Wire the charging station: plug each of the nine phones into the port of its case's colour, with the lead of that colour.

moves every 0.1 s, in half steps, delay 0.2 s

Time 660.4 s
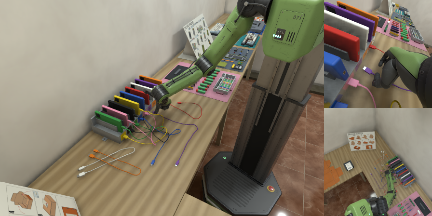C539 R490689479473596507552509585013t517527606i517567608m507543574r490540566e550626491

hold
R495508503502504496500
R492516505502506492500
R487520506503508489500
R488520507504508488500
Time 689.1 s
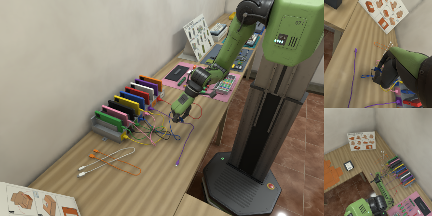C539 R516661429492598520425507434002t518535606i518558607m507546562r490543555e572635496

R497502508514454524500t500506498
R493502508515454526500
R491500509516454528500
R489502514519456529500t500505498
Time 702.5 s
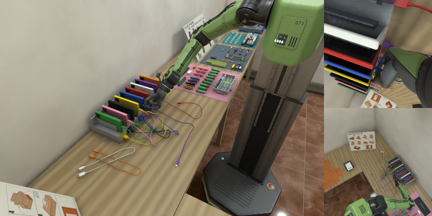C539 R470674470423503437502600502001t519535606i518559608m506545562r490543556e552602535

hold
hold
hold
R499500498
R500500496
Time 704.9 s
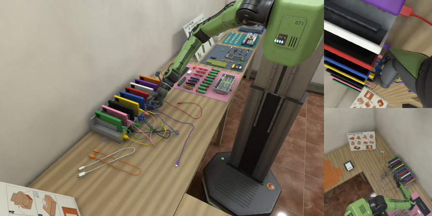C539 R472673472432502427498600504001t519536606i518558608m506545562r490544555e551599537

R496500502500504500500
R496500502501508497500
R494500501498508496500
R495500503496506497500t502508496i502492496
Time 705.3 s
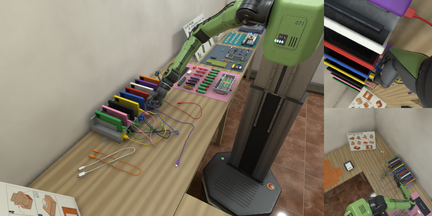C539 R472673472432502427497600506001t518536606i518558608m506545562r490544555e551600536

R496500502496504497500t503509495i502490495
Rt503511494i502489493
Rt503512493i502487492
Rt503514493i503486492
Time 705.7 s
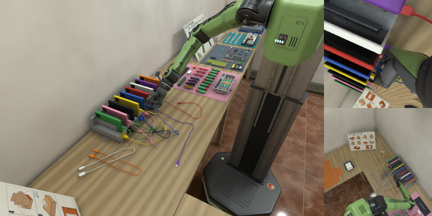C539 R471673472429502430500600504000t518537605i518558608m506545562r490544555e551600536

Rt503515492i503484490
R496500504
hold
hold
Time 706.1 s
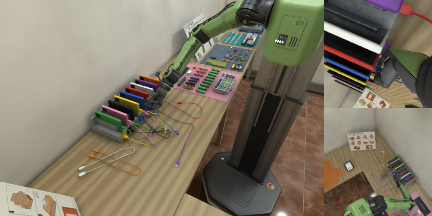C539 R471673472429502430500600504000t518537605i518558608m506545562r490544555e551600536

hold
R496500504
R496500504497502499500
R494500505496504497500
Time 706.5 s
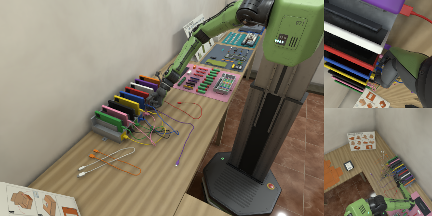C539 R471673472429502430500600504000t517537605i518558608m506545562r490544555e551600536

hold
R494500505
R494500505500500500500
hold
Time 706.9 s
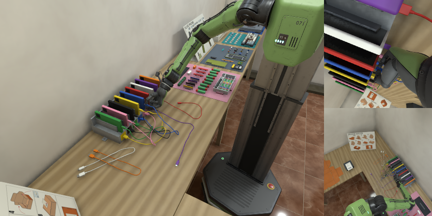C539 R471673472428502431501600502000t517537605i518558608m506545562r490544555e551600536

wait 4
R497500504504494503500
R501500502505490506500
R503500501504492504500
R506500499503496501500
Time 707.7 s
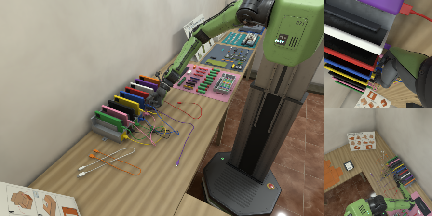C539 R471673472430501429499600503000t518537605i518558608m506545562r490544555e551600536

R508500498503498501500
R508500498502498499500t503511494i502489493
R506498499500498500500t502507497i501493496
R503498501t502506498
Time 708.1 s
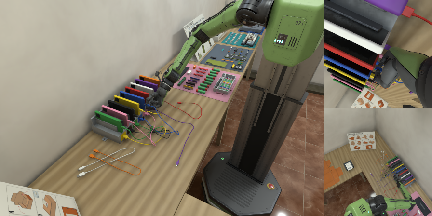C539 R472673472431502427498600505000t519537606i518558608m506545562r490544555e551599537

R500500500t502508496i502492495
Rt501507497i501492496
Ri501493496
hold
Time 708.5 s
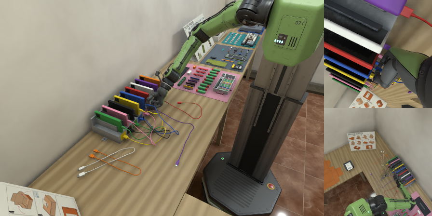C539 R473673472432502427498600505000t520536606i518558608m506545562r490544555e551599537

hold
R497500499504504498500t501506498
R497500499506508499500t501505498i501494497
R496500497508510498500
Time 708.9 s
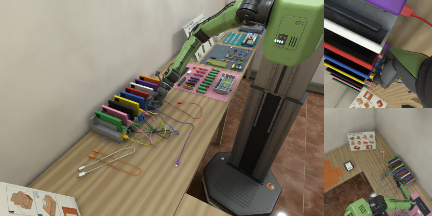C539 R473673472432502427498600505000t519536606i518558608m506545562r490544555e551599537

R497500499508510498500
R497500499506508499500t501505498i501495497
R496500500504506500500
R496500500
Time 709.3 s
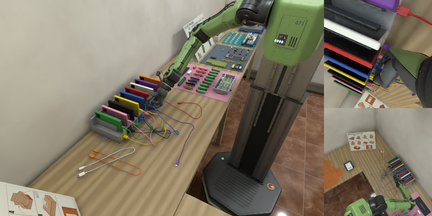C539 R472673472427507432500599510001t520536606i518558608m506545562r490544555e551599536

R496500502500502500500
R495500503i501494497
R493498504497500499500t501506497i501493496
R493498504496498500500t501507497i501492495
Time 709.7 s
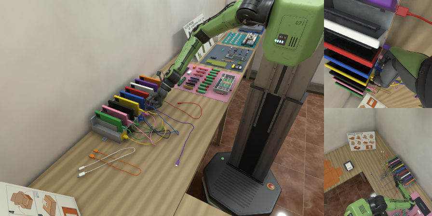C539 R471673472425507434500599511001t519536606i518558608m506545562r490544555e551600536

R494500505496498500500t502508497i502491495
R494500505t502509496i502490494
Rt502510496i502489494
hold
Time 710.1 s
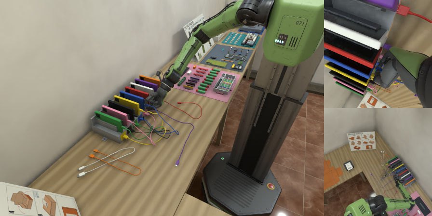C539 R471673472426506433500600508000t519537605i518559608m506545562r490544555e551600536

hold
hold
R496500504496500497500t503515492i504484490m500500501
R497500504492500497500t503517490i504482488
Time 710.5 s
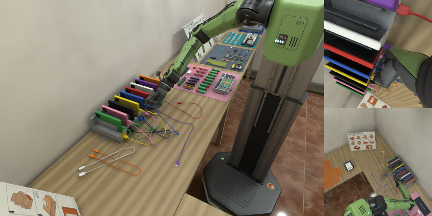C539 R471673472426506433500600508000t518537605i518559608m506545562r490544555e551600536

R497498504487496495500
R497498504485494496500
R496498506483492497500
R496498506486492498500t503518490m500500499
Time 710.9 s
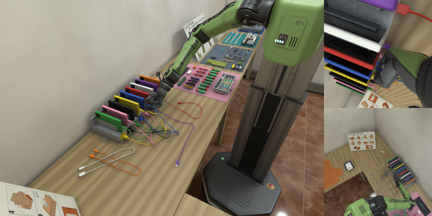C539 R471673472427502432502600500000t519537605i518558607m506545563r490544555e551600536

R498500505491494500500
R497500504
hold
hold
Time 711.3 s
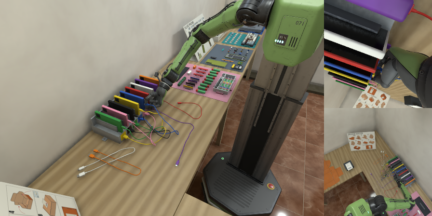C539 R471673472429497429503600493000t518537605i518558607m506545562r490544555e551600536

hold
R496500502504502500500t503518489i504481487
R495500503507504501500
R493500504509506500500
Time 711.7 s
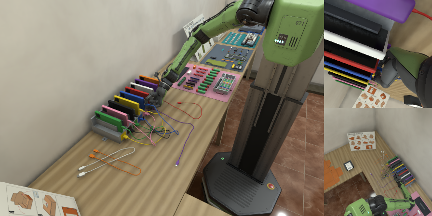C539 R471673472429497429503600493000t518537605i518558607m506545562r490544555e551600536

R493500504509506500500
R492502506
R492502506503502501500
hold
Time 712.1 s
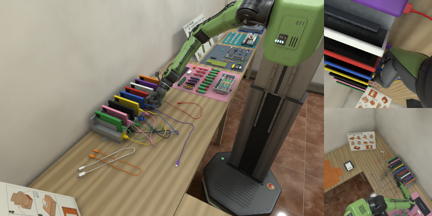C539 R471673472427501432503600499000t518537605i519558607m506545562r490544555e551600536

R494500505
hold
hold
hold
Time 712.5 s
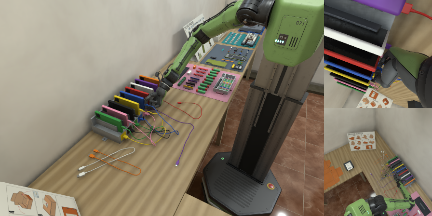C539 R470673472426501433502600499000t518537605i519558607m506545562r490544555e551600536

R494500505500498500500t505521487i505480485
R493500508497498499500i505479485
R491500509496498500500
R489500510
R489500510497500499500
R487500511497500499500
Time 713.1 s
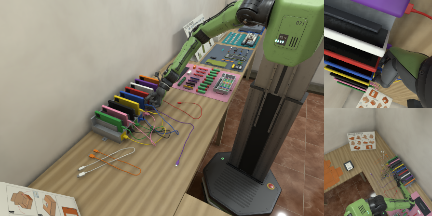C539 R470673473427499432502600496000t518537605i518558607m506545562r490544555e551600536

hold
R488500508500500500500
hold
R491500509
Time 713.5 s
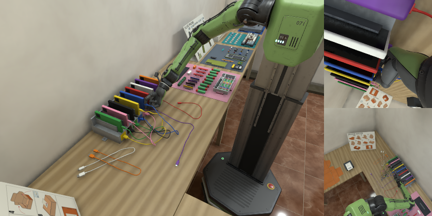C539 R470673473427498432503600494000t517538605i518558607m506545562r490544555e551601535

hold
hold
R496498504t503511494i502488494
R500498500t501500500i500499500
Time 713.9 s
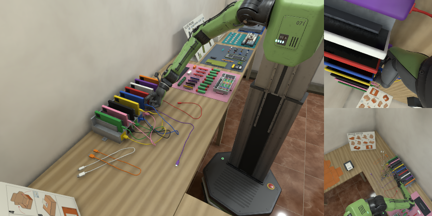C539 R470673473427498432503600494000t517538605i518558607m506545562r490544555e551601535

R502498499499498498500t500499500i500501500
R503498501t500497500i500502500
R505498502502498499500t500497500i500503499
R511498504503496496500t500493500i499506499m500499503r500499502
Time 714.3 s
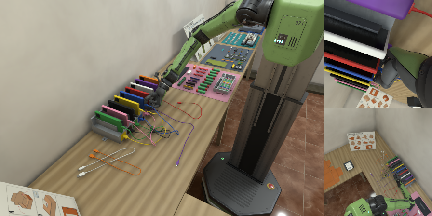C539 R470673473427499432504600494002t517535606i518560608m506545562r490544555e551600536

R522496509503494492500i499506500m500499506r500499505
R532496515505492487500t500495501r500499505
R538492514504496476500m500500506r500499505
R539488507502506468500m500500506r500499505
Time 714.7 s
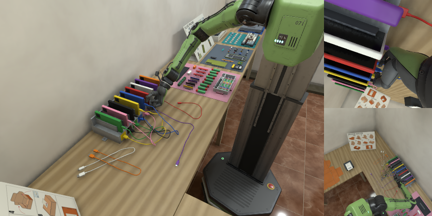C539 R474673474429504429509600497012t517529606i517567607m506544567r490542560e549595539

R531486496504524467500m500499505r500499504
R524486490505540473500r500499503
R519486488501548479500r500499502
R516486492495552485500m500500501
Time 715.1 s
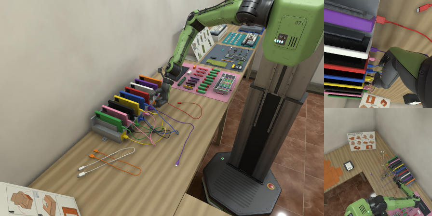C539 R480671475422522441530595496012t517528607i517567607m506543573r490541565e542583540

R514486493489554487500
R514486493483552488500
R513486491479550488500
R513488491479550488500
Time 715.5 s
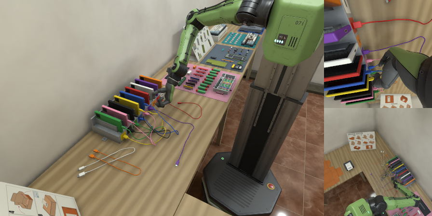C539 R483668474407528475534590474013t517527607i517567608m506543574r490540566e543584540

R513488491477550489500
R513488491475548490500
R514488493475548490500
R513486494475548490500
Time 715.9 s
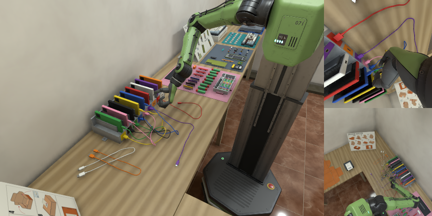C539 R486666474405532500528582451013t517527607i517567608m506543574r490540566e546589540

R513486491473548491500
R513488491474548493500
R513488491474548493500
R512488492472548494500
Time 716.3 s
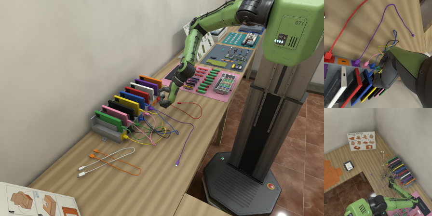C539 R489664474412541525512570429013t517527607i517567608m506543574r490540566e548593539

R512486492472548494500
R513488494472548494500
R513488494473548495500
R513488494473548495500
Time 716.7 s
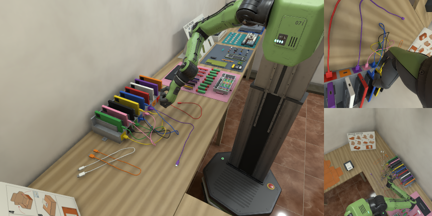C539 R492661473426551544488554417013t517527607i517567608m506543574r490540566e550598537

R513486494471548496500
R514486493471546496500
R513486494472548498500
R513488494475548499500
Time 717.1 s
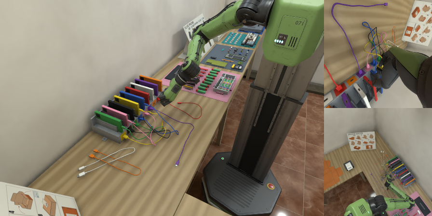C539 R496659472445563555460538416013t517527607i517567608m506543574r490540566e550602534

R511490495477544498500
R512490496479536499500
R510490497482530500500
R506494499488522499500
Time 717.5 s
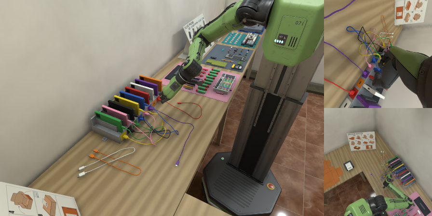C539 R499658471463573557436525427013t517527607i517567608m506543574r490540566e551606532

R502496499494512501500
hold
R500498500500500500500
hold
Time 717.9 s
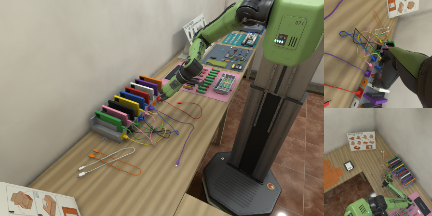C539 R500657471469577556429520433013t517527607i517567608m506543574r490540566e551606531

B500500501
B500500509
B500500525
R499500498 B500500544
R500500496 B500500558
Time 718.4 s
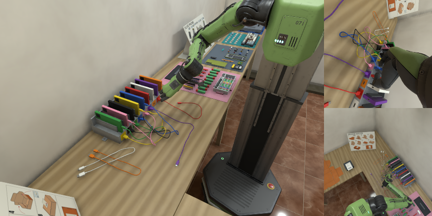C539 R500657468467577555431520431013t517527607i517567608m506543574r490540566e549606529

B500500566
R500500496 B500500568
B500500565
R500500500 B500500556
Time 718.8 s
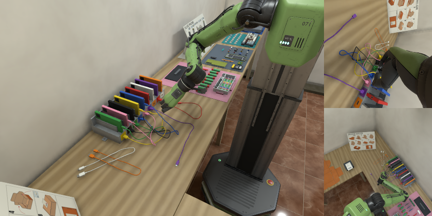C539 R500657444458577549444521420013t517527607i517567608m506543574r490540566e538607513

B500500542
R500500502 B500500525
R501500504 B502500508
B509500496
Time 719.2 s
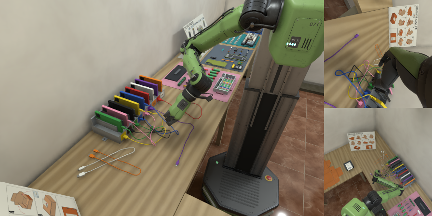C539 R503657427452577543455521413013t517527607i517567608m506543574r490540566e532607500

R500500502 B520500490
B532500487
B542499483
B551499479
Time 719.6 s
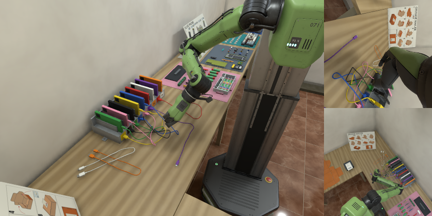C539 R500657424453577543453520414013t517527607i517567608m506543574r490540566e530606496

B558499477
B564499476
B568498473
R498500498 B571498472
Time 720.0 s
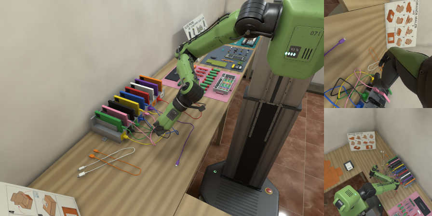C539 R489657410456577547448520417013t517527607i517567608m506543574r490540566e523606481

B571498473
B568498475
B563498476
B558499478
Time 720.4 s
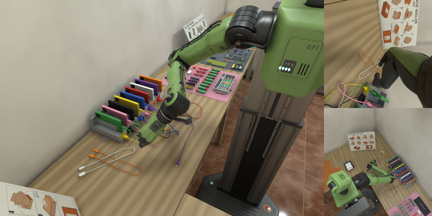C539 R473657395460577550441521422013t517527607i517567608m506543574r490540566e513606463

B551499481
B542499484
B532499487
R503498503 B521500493
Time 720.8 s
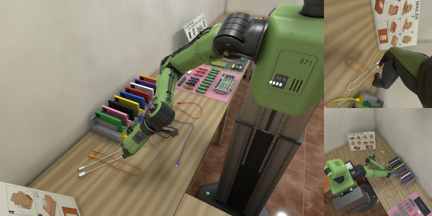C539 R461657385463577553437521425013t517527607i517567608m506543574r490540566e505606451

R503498503
hold
hold
hold
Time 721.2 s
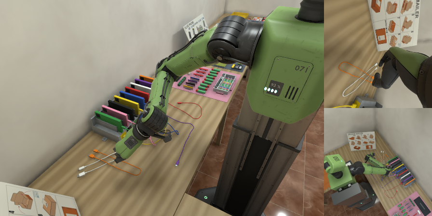C539 R458657382463577553436521426013t517527607i517567608m506543574r490540566e503607447

hold
hold
hold
hold
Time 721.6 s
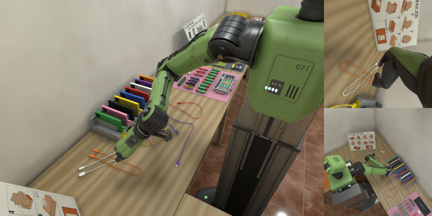C539 R458657382463577553436521426013t517527607i517567608m506543574r490540566e503606447

hold
R500508500e500508500
R499524498e500524500
R500542500e502540499
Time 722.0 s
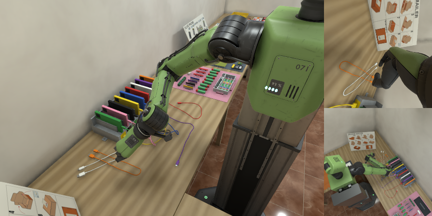C539 R458658382463577553436521426013t517527607i517567608m506543574r490540566e503607447

R502552499e504550499
R502556499e504552499
R502554499e504550499
R502548499e502548499
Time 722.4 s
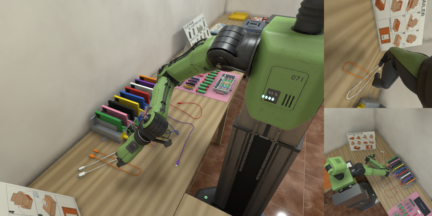C539 R458667382464577553436521426013t517527607i517567608m506543574r490540566e503616447

R502542499e498544501
R501528497e494534500
R500512500
hold
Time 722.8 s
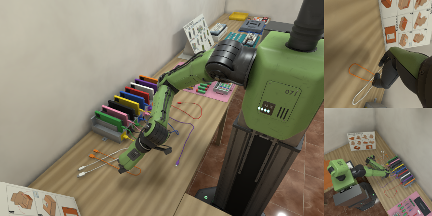C539 R458676382464577553436521426013t517527607i517567608m506543574r490540566e503625447

hold
hold
hold
R494498502496510501500
R489496506493522503500
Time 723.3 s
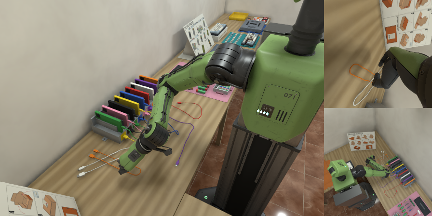C539 R458676382463577553436520426013t517527607i517567608m506543574r490540566e503625447

R483494511489534504500
R479492512487542505500
R475492514486546507500
R476492515484550508500
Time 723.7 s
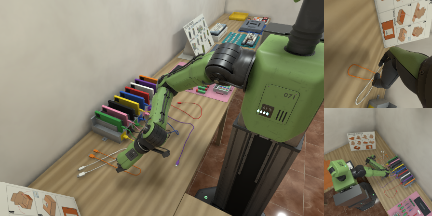C539 R456675384471579554424515437013t517527607i517567608m506543574r490540566e501626445

R474494516484552508500
R476496515485552510500
R476496515483550511500
R476496515483550513500
